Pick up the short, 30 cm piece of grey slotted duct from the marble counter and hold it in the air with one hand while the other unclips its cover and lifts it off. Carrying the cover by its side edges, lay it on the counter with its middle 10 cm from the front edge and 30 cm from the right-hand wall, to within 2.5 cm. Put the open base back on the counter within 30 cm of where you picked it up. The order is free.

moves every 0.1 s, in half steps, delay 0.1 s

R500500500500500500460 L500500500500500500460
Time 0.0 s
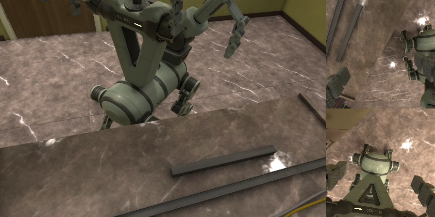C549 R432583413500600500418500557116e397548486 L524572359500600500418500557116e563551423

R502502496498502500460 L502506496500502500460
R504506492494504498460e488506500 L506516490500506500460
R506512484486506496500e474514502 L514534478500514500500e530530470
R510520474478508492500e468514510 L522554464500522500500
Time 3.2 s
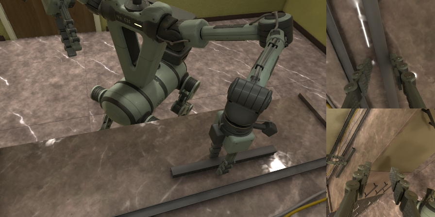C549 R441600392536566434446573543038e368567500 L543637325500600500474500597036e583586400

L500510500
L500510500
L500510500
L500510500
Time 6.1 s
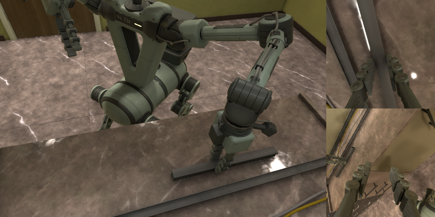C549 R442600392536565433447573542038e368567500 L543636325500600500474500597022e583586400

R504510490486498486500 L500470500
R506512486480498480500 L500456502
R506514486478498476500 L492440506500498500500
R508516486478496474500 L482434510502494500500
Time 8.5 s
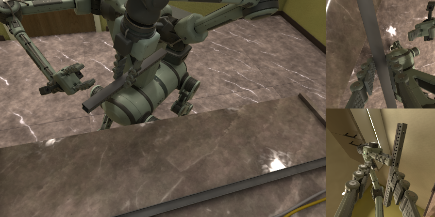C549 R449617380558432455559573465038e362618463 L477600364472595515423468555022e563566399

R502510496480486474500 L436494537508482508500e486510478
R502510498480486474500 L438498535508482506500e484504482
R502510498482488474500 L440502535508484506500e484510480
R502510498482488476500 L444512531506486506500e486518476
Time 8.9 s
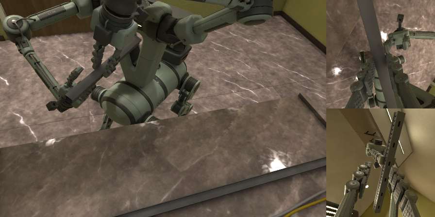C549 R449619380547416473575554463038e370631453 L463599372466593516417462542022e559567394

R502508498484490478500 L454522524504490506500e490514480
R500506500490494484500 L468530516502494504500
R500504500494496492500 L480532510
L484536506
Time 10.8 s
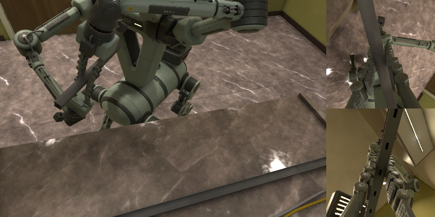C549 R449621379537409483583541463019e377638448 L453611377463591516416460537022e557570391

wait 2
L502494500
L504488500
R500502500500500500500 L506482498
L508478498
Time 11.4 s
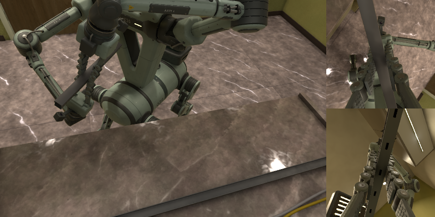C549 R450620379537409483584541463019e377638447 L454610377463592516416460537022e557569391

R496508500 L508476498
L508474498
hold
L506480496
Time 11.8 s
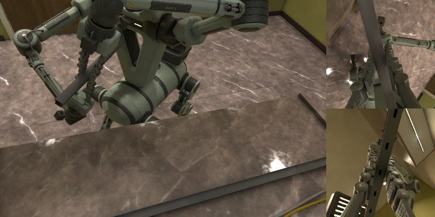C549 R450618379537409483584541463019e377637447 L454609377463592516416460537022e557569391

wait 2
L508478496
L510474496
hold
L508476496
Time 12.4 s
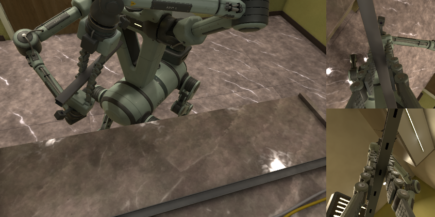C549 R451618379537409484584541463019e377637447 L455608377463592516416460537022e557569391

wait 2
L508472494
L510468494
hold
L508474496502500502490
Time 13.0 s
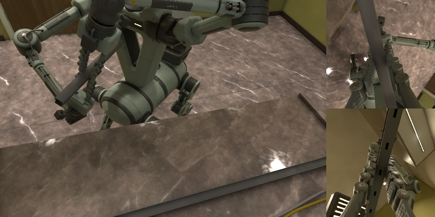C549 R450620379537409483583541463019e377638447 L456605377462591516417459537022e558569392

L502498498502500498490
L500502500500500498490
L500502500500500500490
hold
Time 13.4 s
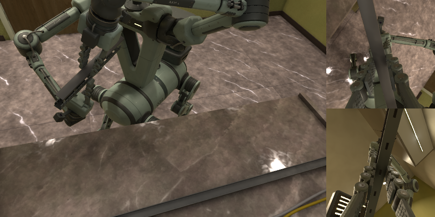C549 R449621379537409483583541463019e377638447 L456604377463591516416459537022e557568392

hold
hold
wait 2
L500502502500500500513
hold
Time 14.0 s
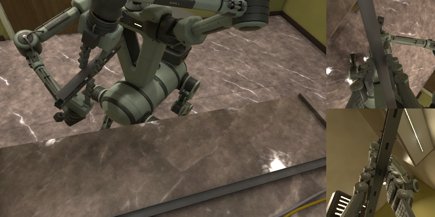C549 R449621379537409483583541463019e377638447 L456604377463591516416459537022e558569392

L500500500
hold
hold
hold
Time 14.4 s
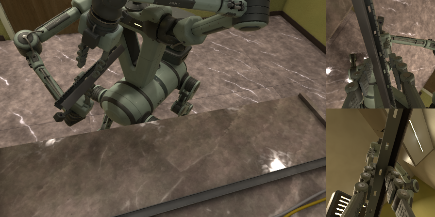C549 R449621379537409483583541463019e377638447 L456604377462591516416459537035e558569392

hold
L500502502502500502500
L500504504504500508500
L504506508506500516500
L506508512508500522500
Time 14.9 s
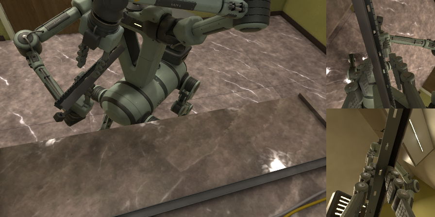C549 R449621379537409483583541463019e377638447 L456605377459589518418455536035e561572391

L506512516512500526500
L504514518514500530500
L506516516514500530500
L506516516514502530500
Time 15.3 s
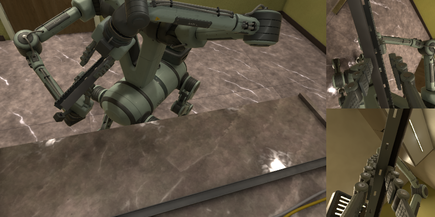C549 R449621379537409483583541463019e377638447 L457608381441577525430436531035e573585390

L506512512514502530500
L506510508512500532500
L504510506514500532500
L502510506514500530500
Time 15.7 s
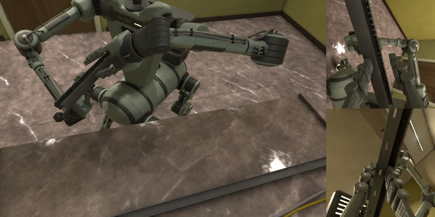C549 R449621380538409484584541463019e377638448 L459610383425558532447418524035e582601391

L500510504512500526500
L498508504512502522500
L496508504510502516500
L496506506506502510500
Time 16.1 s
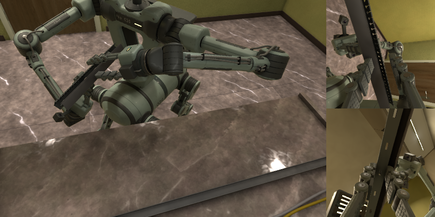C549 R448621380537409484584541464019e377638448 L459611383416540536464408516035e587611393

hold
L494504506502500502500
hold
hold
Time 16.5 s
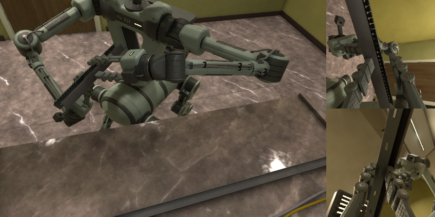C549 R448621380537408484584540464019e377638448 L460612383414536536467407515035e587612393

L490500508
L486498510
L488496508
L494494508
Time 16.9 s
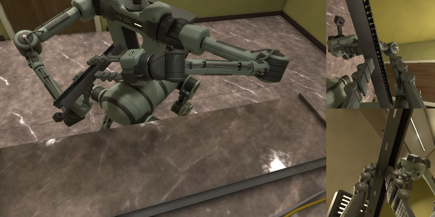C549 R448621380537408485584540464019e377638448 L459611383414536536467407515035e587611393

L496492506
L496492506
hold
hold
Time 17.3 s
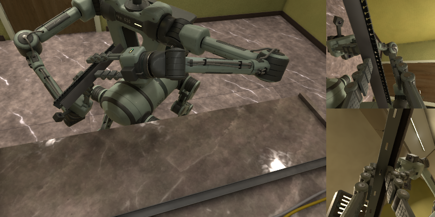C549 R448621380537408484584540464019e377638448 L459609383414536536467407515036e587611393

hold
L498506504
L500512502
L496514504
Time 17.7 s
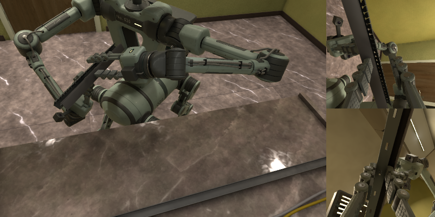C549 R449621380537409484584540464019e377638448 L460610383414536537467407515035e587612393

L490510506
L486504508
L488500508
L490496508
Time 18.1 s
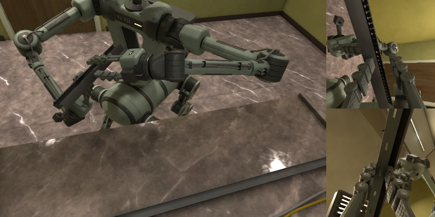C549 R448621380537408484584540464019e377638448 L459611383414536537467407515035e587611393

L492494506
L494496506
L496496506
hold
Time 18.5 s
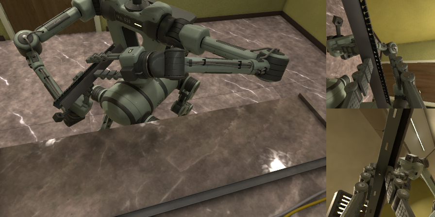C549 R448621380537408484584540464019e377638448 L459610383414536536467407515036e587611393

hold
L494500504
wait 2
L498506504
L502512502
L496514504
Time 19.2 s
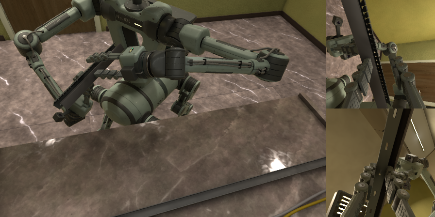C549 R449621380537409484584540464019e377638448 L460610383414536537467407515035e587611393

L488510506
L486504508
L486500510
L490496508
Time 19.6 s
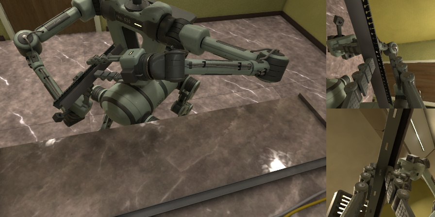C549 R448621380537408484584540464019e377639448 L459611383414536537467407515035e587611393

L492494506
L494494506
L494496506
L494498506
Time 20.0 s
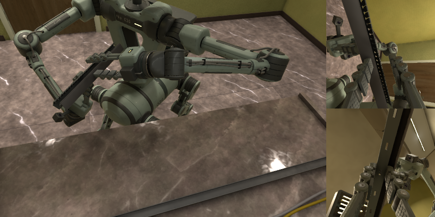C549 R448621380537408484584540464019e377638448 L459610383414536536467407515036e587610393

hold
hold
L500506504
L504512502
L496514504
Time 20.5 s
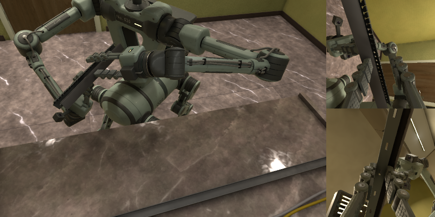C549 R449621380537409484584540464019e377638448 L460610383414536536467407515035e587611393

L488510506
L484504508
L486500510
L488498508
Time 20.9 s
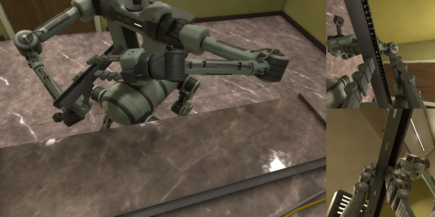C549 R448621380537408485584540464019e377639448 L459611383414536537467407515035e587611393

L492496506
L494494506
L494494506
L494496506
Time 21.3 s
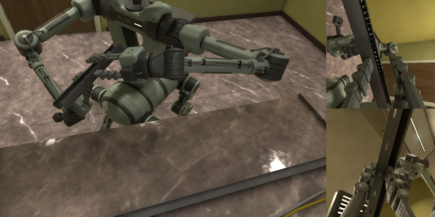C549 R448621380536408484584540464019e377639448 L459610383414536536467407515036e587610393

hold
hold
L498506504
L504512502
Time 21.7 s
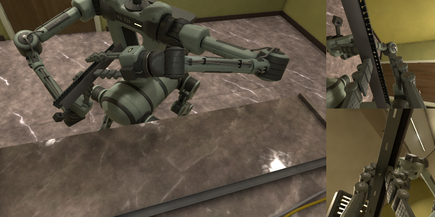C549 R448621380537408484584540464019e377638448 L459610383414536536467407515035e587610393

L498514504
L488510506
L484504508
L484500510
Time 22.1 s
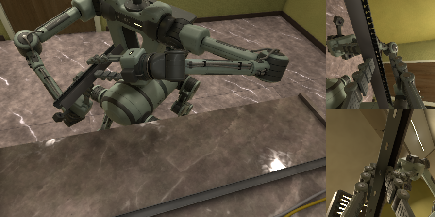C549 R448621380537408484584540464019e377638448 L459611383414536537467407515035e587611393

L488498508
L492496508
L494494506
L494494506
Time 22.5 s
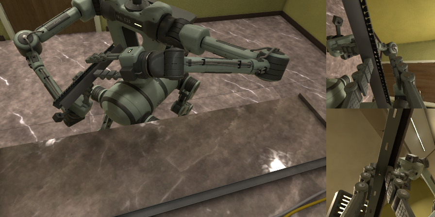C549 R448621380536408485584540464019e377639448 L459610383414537536467407515036e587610393

hold
hold
hold
L498500504
L502500500
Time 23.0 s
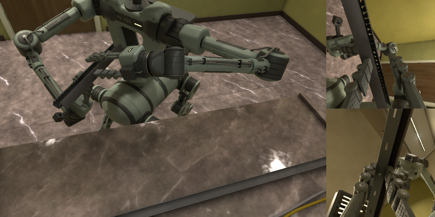C549 R448621380537408484584540464019e377638448 L459609383414537537466407515036e587610393

L506500498
L508500496500502500496
L512498496498502496500
L512498494496500490500
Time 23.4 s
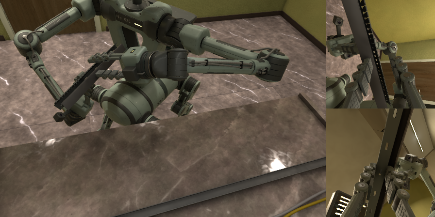C549 R449621379537409483583541463019e377638447 L461609382415537537466407515035e587611393

L508502496492500482500
L506510498490500474500e484470490
L504510500488500472500
L504510498488500474500
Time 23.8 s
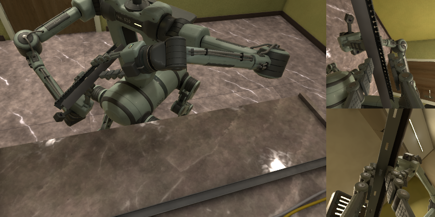C549 R449621379537409483583541463019e377638447 L463611382423554534451416522031e585605392

L504508498492500480500
L502506500496500488500
hold
L500500500498500498500
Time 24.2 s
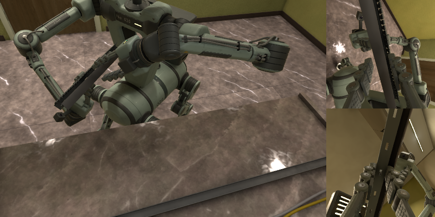C549 R449621379537409483583541463019e377638447 L463612381429563531443422525031e582600391

hold
hold
L496504502
L494506504
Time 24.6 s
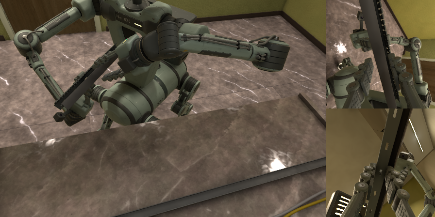C549 R449621379537409483583541463019e377638447 L463612382429563531442422525031e582600391

L492508504
L490508504
L490508504
L492506504
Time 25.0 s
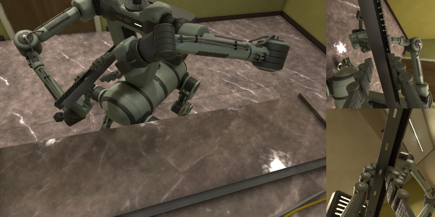C549 R449621379537409483583541463019e377638447 L461614383429563531442423526031e581599391

L496504502
hold
hold
L500500500500500500485
hold
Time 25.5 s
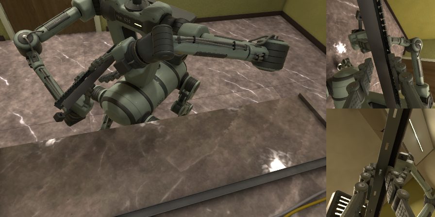C549 R449621379537409483583541463019e377638447 L460614383429563531442423526031e581599391

hold
hold
hold
hold
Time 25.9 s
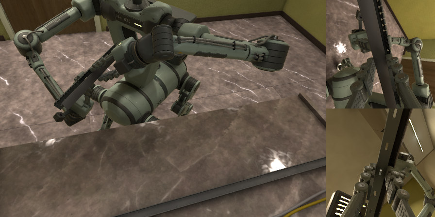C549 R449621379537409483583541463019e377638447 L460614383429563531442423525022e581599391

L500496500500500500492
L500492500
L502488500
L504484498
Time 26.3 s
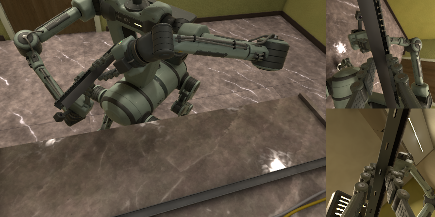C549 R449621379537409483583541463019e377638447 L461613383429563531442423525022e581598391

L506482498
L506484498
L504490498
hold
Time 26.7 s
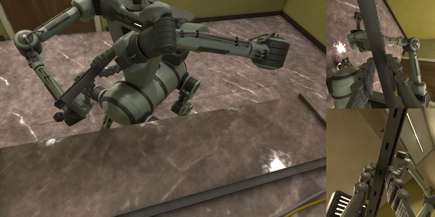C549 R449621379537409483583541463019e377638447 L462610382429563531442423526022e581598391

hold
L500500500
hold
L502494498
L506484498
L512472490498504498500
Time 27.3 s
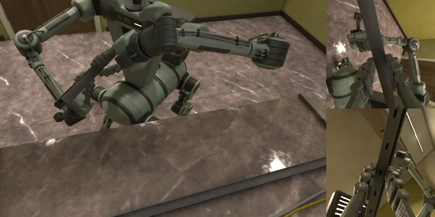C549 R449621379537409483583541463019e377638447 L462608382429563531442423525022e581597391

L518464476494508496500
L520472462488514490500
L516490454482520486500
L510504450480522484500
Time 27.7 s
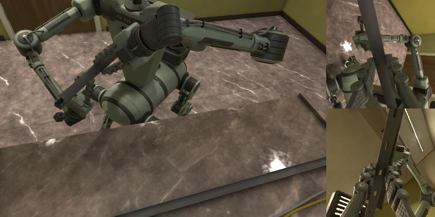C549 R449621379537409483583541463019e377638447 L466602374437570533441429538022e576590390

L508512448480524482500
L508516448480524482500
L506518448480522482500
L506518448480522482500
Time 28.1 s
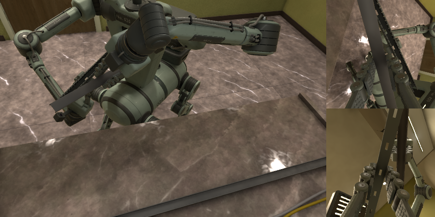C549 R449621379537409483583541463019e377638447 L468605363453582531441444558022e565582386

L506518450478524482500e452482484
L506520450478524484500
L506520448480522484500
L506520448480522482500
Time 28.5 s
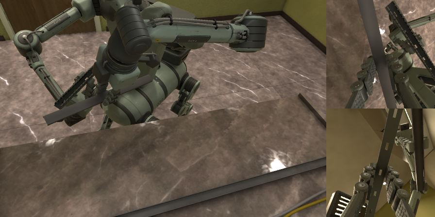C549 R449621379537409483583541463019e377638447 L470609352469592525447461576022e555578383

L506522448478522482500
L508524448478524482500
L508526448478524484500
L506530450480522484500
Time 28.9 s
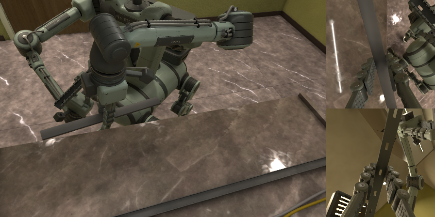C549 R449621379537409483583541463019e377638447 L471615340486598514459481589022e546576381

L506534448480522484500
L506548454480522484500
L504568462484518488500
L502576474490510492500
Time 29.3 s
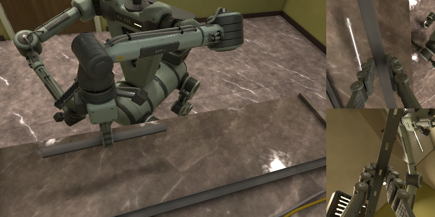C549 R449621379537409483583541463019e377638447 L472626330499600502472498596022e541577379

L502570488
L500552500498500500500
L500532502
L500518500
